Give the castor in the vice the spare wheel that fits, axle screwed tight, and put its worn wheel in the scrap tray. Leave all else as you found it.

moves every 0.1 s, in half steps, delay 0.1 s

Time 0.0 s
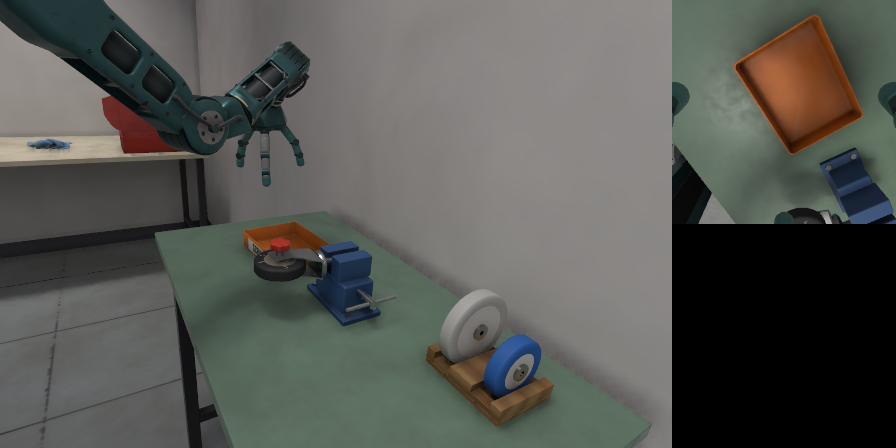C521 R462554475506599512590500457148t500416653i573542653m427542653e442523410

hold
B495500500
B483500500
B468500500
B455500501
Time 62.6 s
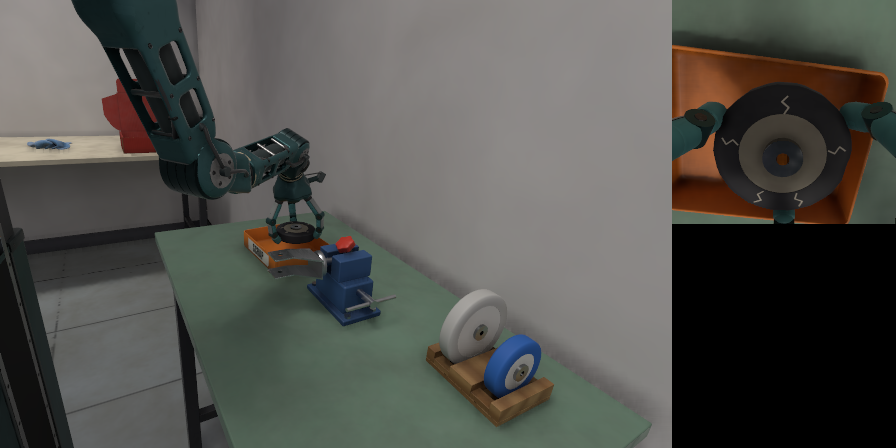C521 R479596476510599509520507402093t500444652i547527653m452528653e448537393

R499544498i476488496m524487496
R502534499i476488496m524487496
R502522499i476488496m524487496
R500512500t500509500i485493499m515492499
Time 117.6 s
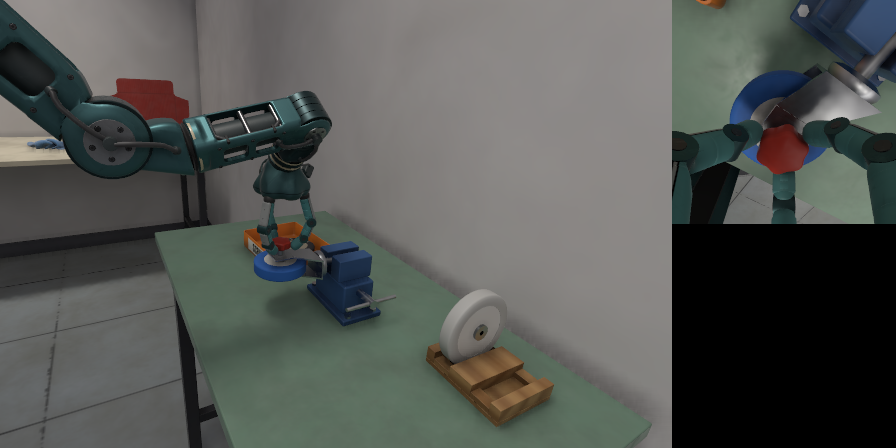C521 R477575414500600499549499413035t500473652i521512652m478513652e430523369

R498500501500612500500t500513495i485491493m517490492
R498500501499612498500t500511496i487492494m514492493
R498500501499612498500t500504499i496498498m505497498
R501498502501606497500t500499500i501500500m499500500
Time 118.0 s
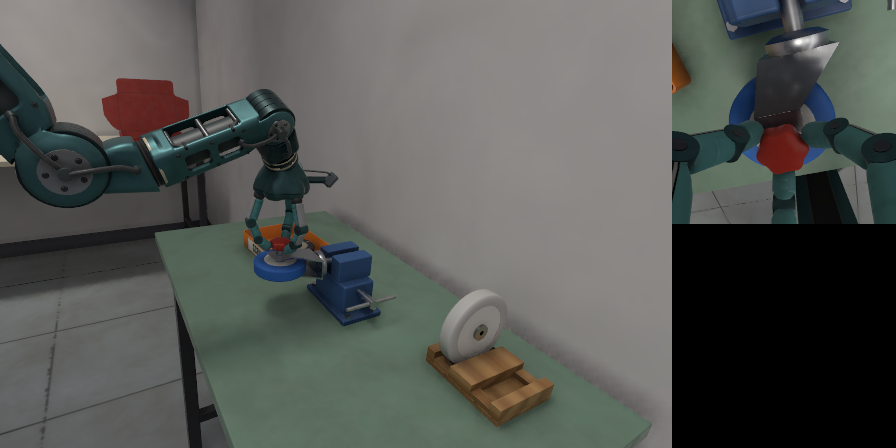C521 R477575414499600499468499405033t500474652i521512651m479512652e419531364

R501498502501568497500t500498500i502501500m498501500
Rt500497500i502501500m498501500
Rt500497500i502501500m498501500
Rt500497500i503501500m498501500
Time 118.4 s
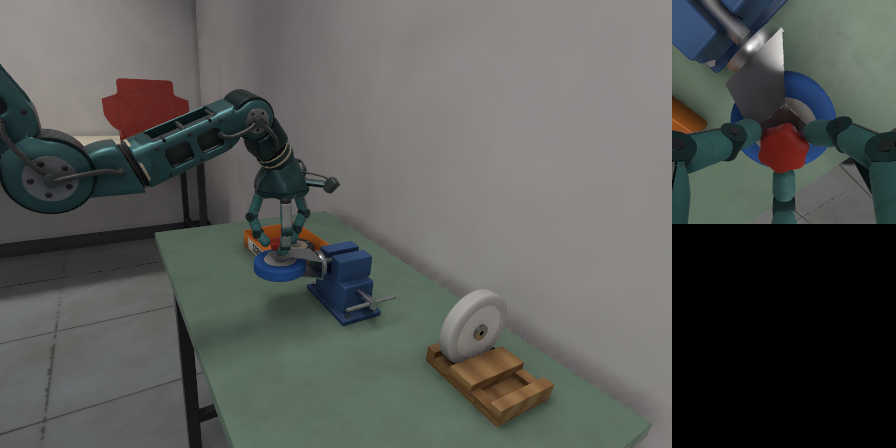C521 R477575414500600500434500425039t500471652i523513652m476514652e413534364

Rt500499500m498501500
R500500500500494500500
R497500499498454501500t500499500i502501500m498501500
R499502498498412501500m498501500
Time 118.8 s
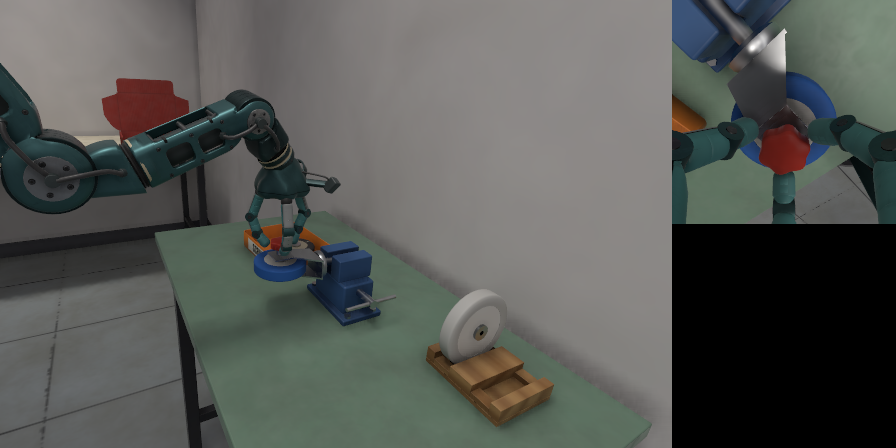C521 R477575414500600500435500424043t500469652i525515652m474515652e413534364

R502502499501392502500i502501500
R504500500503388501500m501500500
R504500500503388501500t500503499i496498499m505497498
R503500501501388502500t500501500i499499500m502499500
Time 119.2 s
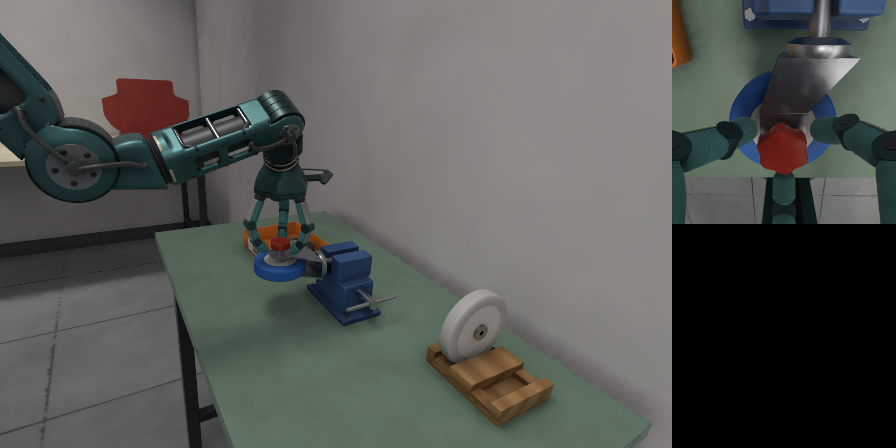C521 R477576414500600499512499401046t500468652i527516652m473516652e421530365

R501498502500388500500t500504501i497498501m504498501
R500498500502404499500t500503501i498499501m502499501
R500500500501480502500t500504500i497498500m503498500
R500500500500564500500m503498499
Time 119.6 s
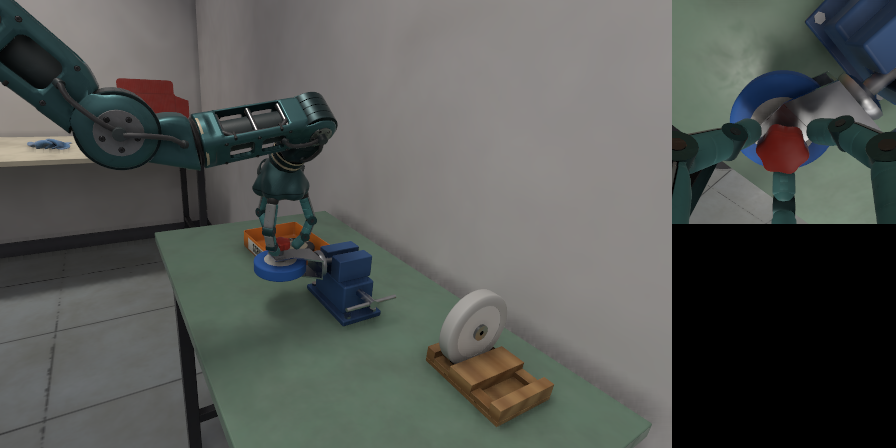C521 R477575414500600500574500433039t500472653i524514652m477513653e432520370

R499500498499604498500t500510496i488493495m513492494
R499498498500612500500t500516493i481489490m521488489
R500498500500614500500t500518492i480488489m522487488
R501498502499614498500t500514495i485491493m516491492
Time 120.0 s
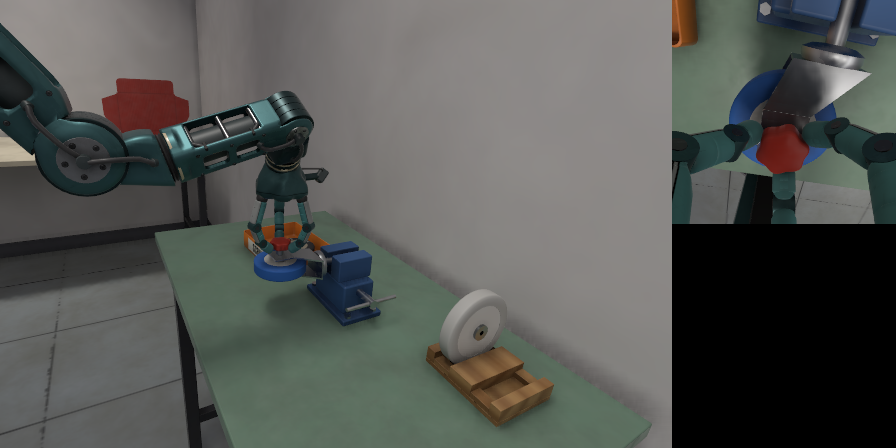C521 R477576414499600499509499400034t500473652i521512651m479512652e424528366

R501498502499612498500t500504499i495497498m505497498
R501498502501596497500t500499500i501501500m499500500
R503498501502520499500t500498500i502501500m499501500
R500500500500438500500t500497500i502501500m499501500
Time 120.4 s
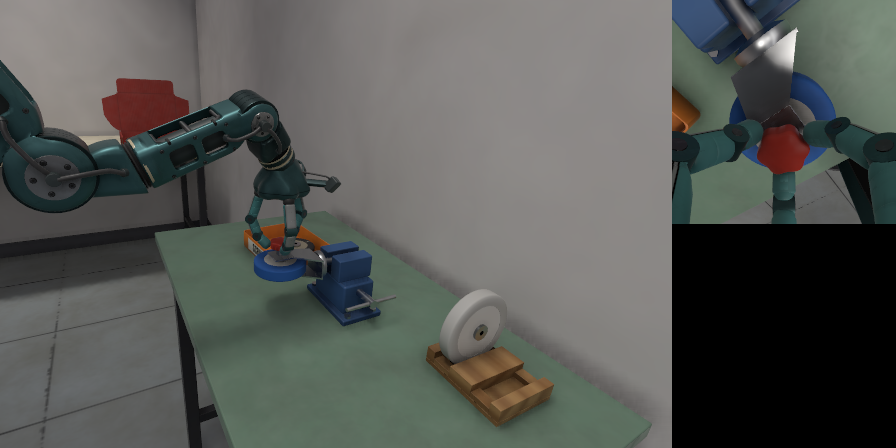C521 R477575414500600500442500419036t500473652i523513652m477513652e414533364

R502502499500396500500t500497500i502501500m498501500
R502502499501386502500i501501500
R500500500501386502500t500499500
R500498500501388502500t500502500i499499501m502499500
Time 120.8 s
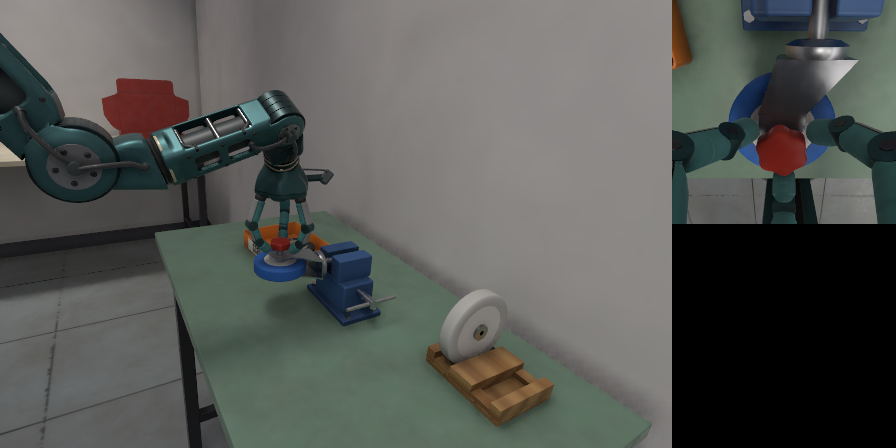C521 R477576414500600499501499400041t500470652i524514652m476514652e421530365

R500498500501388502500t500504500i497498501m504498500
R500500500501402502500
R499500503500480500500t500499500i499500500m501500500
R500500500500564500500t500507497i490494495m510494495
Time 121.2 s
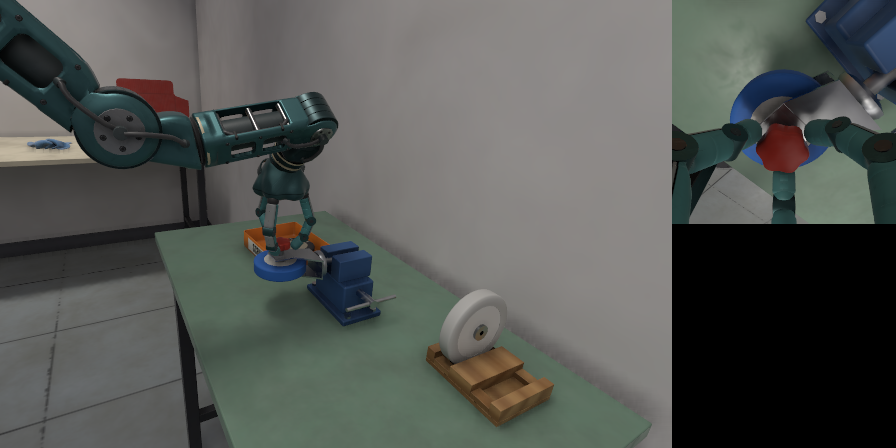C521 R477575414500600499574500433037t500472652i523513653m478513653e433520370

R499500498500604500500t500515494i481489490m520488490
R497498499500612500500m519489491
R498498501499612498500t500517493i480489489m521488489
R499498503499614498500t500513495i484491492m516490492
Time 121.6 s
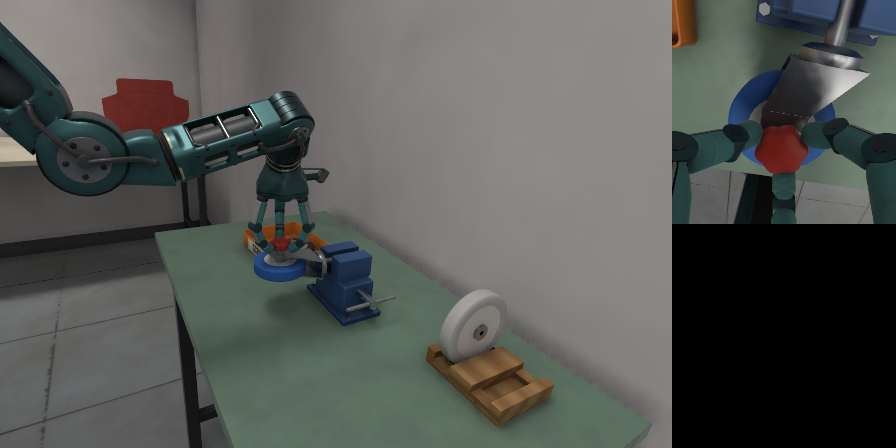C521 R477576414499600499509499400033t500473652i520512651m479512652e424528366

R499498503499614498500t500504499i495497498m506497498
R501498502501596497500t500499500i501500500m499500500
R501498502501520497500t500498500i501501500m499501500
R501500502500438500500t500498500i502501500m499501500
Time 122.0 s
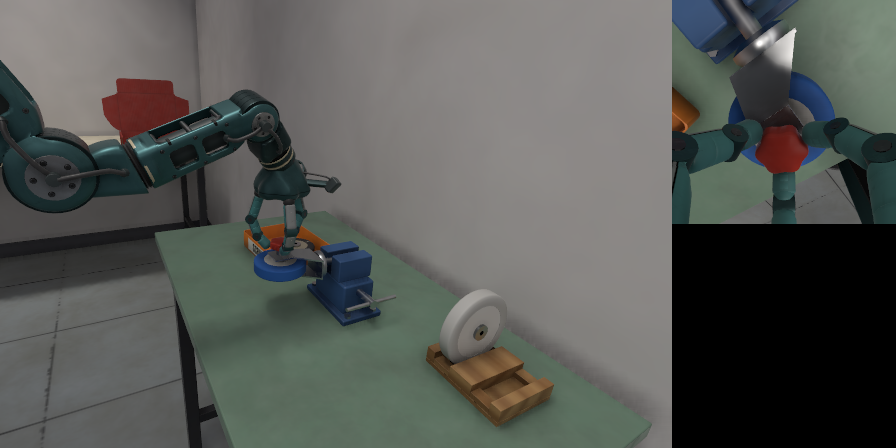C521 R477575414499600500443499417035t500473652i521512652m478513652e415533364

R503502501500396500500t500497500m498501500
R503500501500386500500t500499500m499500500
R500500500501386502500t500501500
R500500500501388502500i499499501m502499500
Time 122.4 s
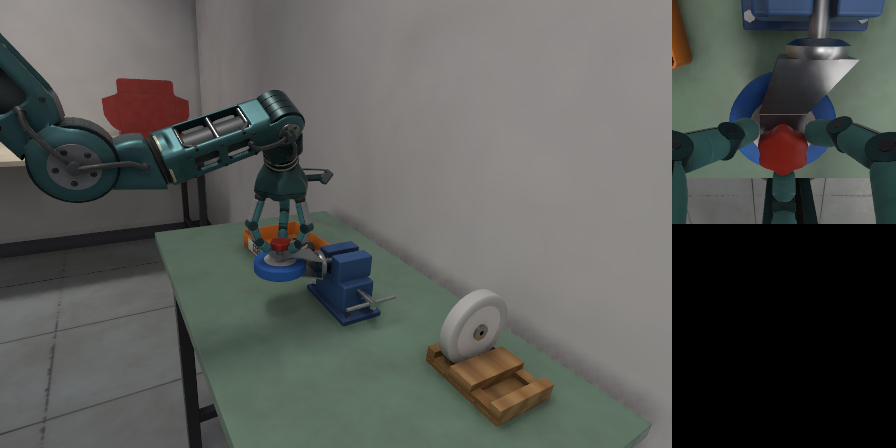C521 R477575414500600499512499401040t500470652i523513652m476514652e421530365

R500500500503388501500t500503501i498499501m503498500
R500498500503404501500t500503500
R501498502500480500500t500504501i500500499
R501500502498564501500t500506498i490494496m509495496
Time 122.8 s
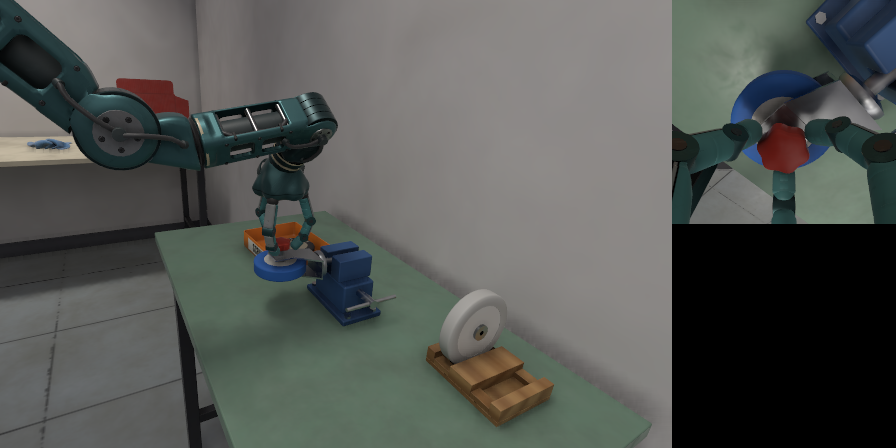C521 R477575414500600500572500431037t500472653i523513653m477513653e432521370

R499500498500604500500t500511495i483490491m517490491
R499500498499612498500t500510495i485492494m516491492
R500500500499614498500
R498498501499614498500t500508497i490494496m512493495
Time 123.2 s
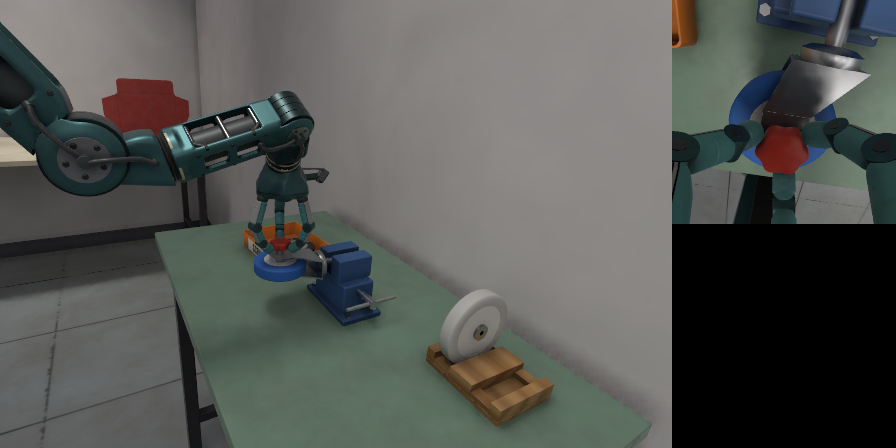C521 R477576414499600499509499400034t500474652i521512652m478512652e424528366

R498498501501612497500t500503500i496498499m504498499
R500498500502604499500t500499500i501500500m499500500
R501498502502566499500t500498500i501501500
Rt500498500i502501500m499501500
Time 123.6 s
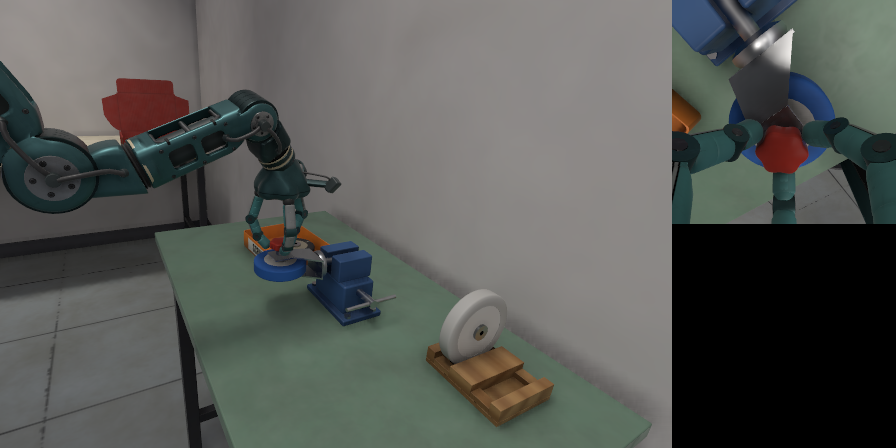C521 R477575414499600500442500419036t500473652i522512652m477513653e414533364

R501500502500504500500t500497500i502501499m499501499
Rt500497500i503502499m497502499
hold
R497502499498492501500i502501500m498501500
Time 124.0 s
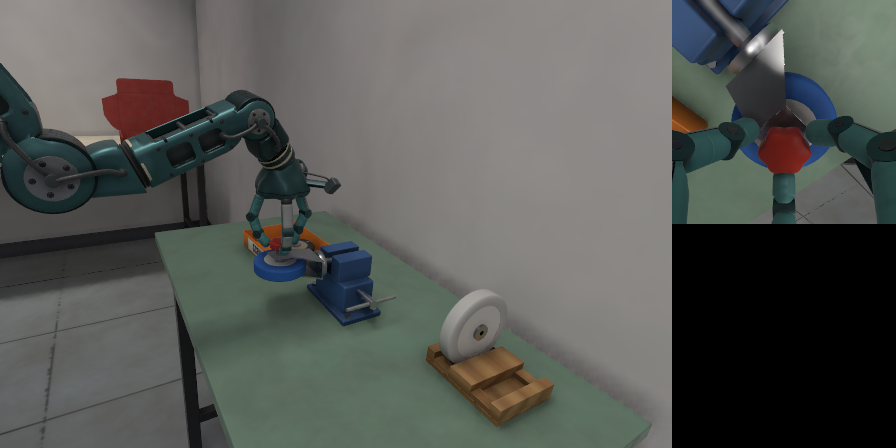C521 R478575414500600500433500426042t500469652i525514651m475515652e413534364

R497502499498454501500i502501501
R499502498500412500500t500499500i502501501m499501501
R502500499502392499500
R502500499501388502500
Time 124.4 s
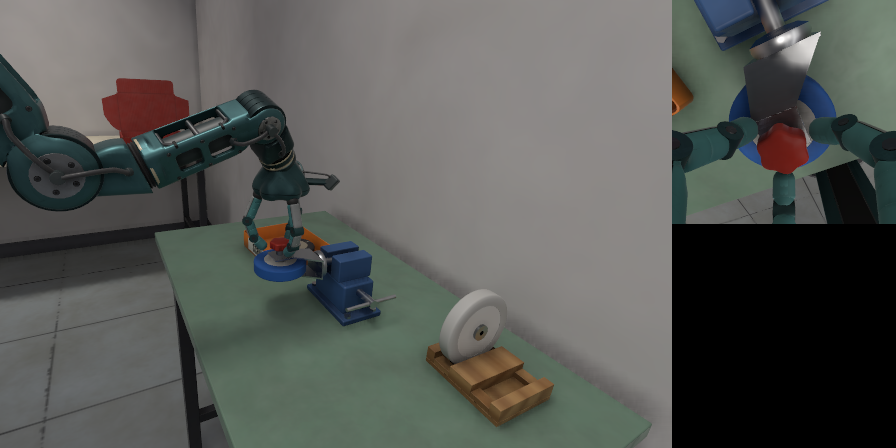C521 R477576414500600499470499404046t500468652i527515652m473516652e416533364

R502500499501386502500t500504499i495497498m505497498
R503500501503388501500t500502500i498499500m502499500
R501498502502388499500t500504500i496498500m504498500
R500498500500404500500t500503501i498499501m503498501
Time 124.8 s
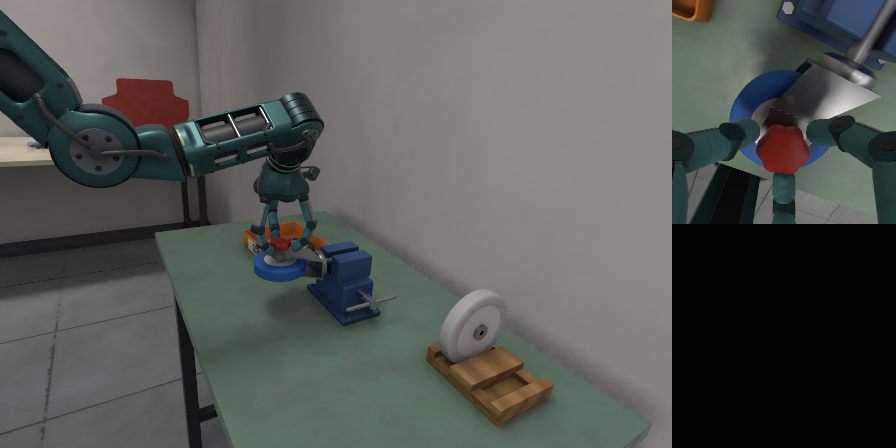C521 R477576414500600500551500414041t500470652i525514652m475514652e427526367

R500498500500480500500t500504500i497498500m504498500
R500500500500564500500t500501500i499500500m501499500
R499500498500606500500t500508497i490494496m511494495
R499500498500614500500t500513494i483490492m518490491
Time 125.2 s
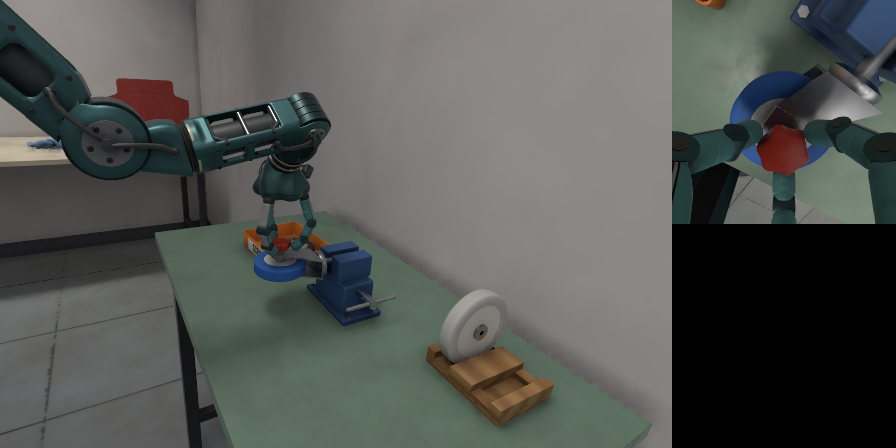C521 R477576414500600499549500413037t500473652i523513652m477513653e430523368

R500500500500614500500t500516493i481489490m519489490
R500500500500612500500t500512495i485492493m514492493
R500500500499612498500t500504499i495497498m505497498
R500498500499596498500t500499500i501501500m499500500
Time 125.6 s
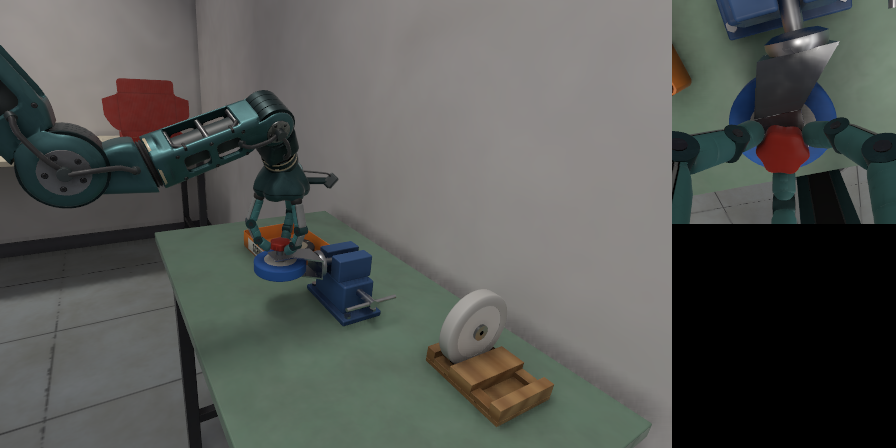C521 R477576414499600500467499406033t500474652i521512652m479512652e418532364

R500500500501518497500t500498500i502501500m499501500
R500500500500436500500t500497500i502501500m498501500
R502502499500396500500t500497500i502501500m498501500
R503500501501388502500
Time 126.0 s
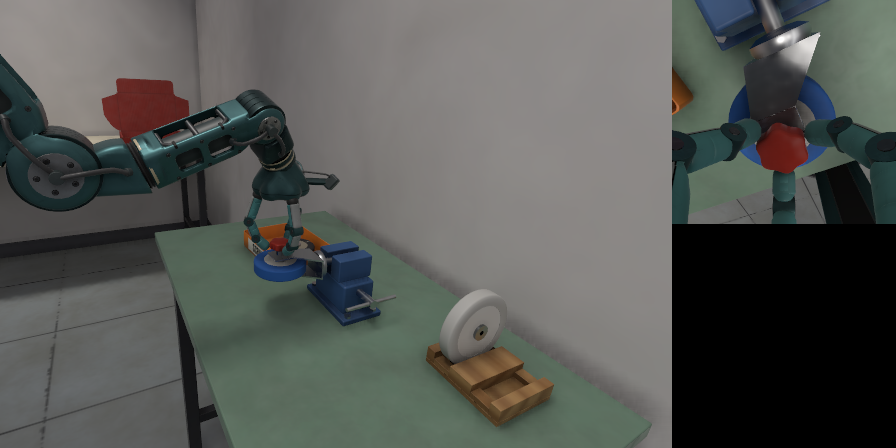C521 R477575414500600499471499404039t500471652i524514652m477513652e416533364

R501500502501388502500t500499500i502501500m498501500
R500498500501388502500t500502501i499499501m502499501
R500498500501388502500t500504501i497498501m503498501
R501498502503402501500t500504500
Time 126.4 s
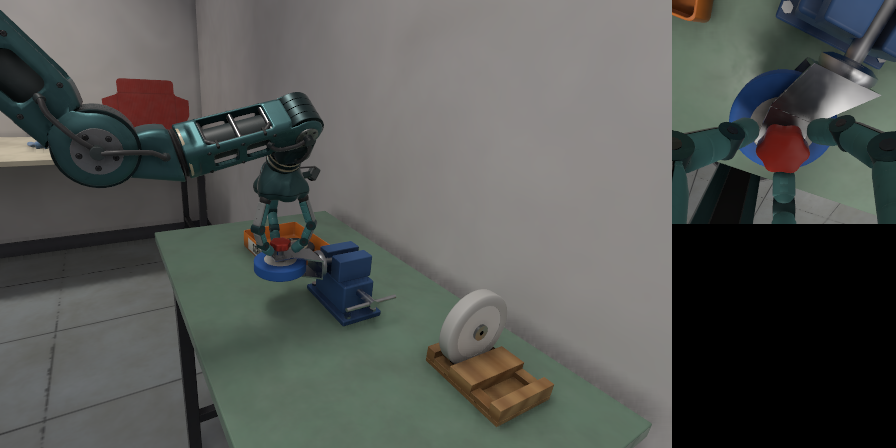C521 R477576414500600499551499414041t500470653i525514652m476514652e427526367

R501500502502480499500t500503499i497498499m503498499
R500500500500564500500t500508497i489494495m511494495
R499500498498606501500t500512495i485491492m517490491
R499498498500612500500t500510496i488493494m514492493
